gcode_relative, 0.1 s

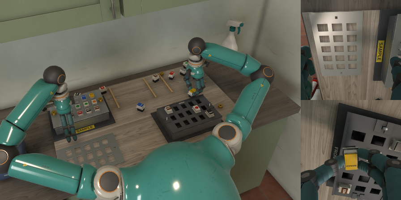R 421 -279 1046, 0 -1 -100, -96 -27 0, 17, tips 0 -17 145, 12 17 147, -12 17 147. L 395 290 1091, 0 1 -100, 100 -9 0, 126, tips 0 76 146, 12 -74 147, -12 -74 147. Base. Camera -437 275 1880, 70 -28 -66, -39 -92 -3

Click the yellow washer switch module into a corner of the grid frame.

T1 G91 G1 X-12.1 Y14.2 Z0.0 A0.0 B0.0 C9.0 S2.0
T2 G91 G1 X0.0 Y0.0 Z0.0 A0.0 B0.0 C0.0 S125.6
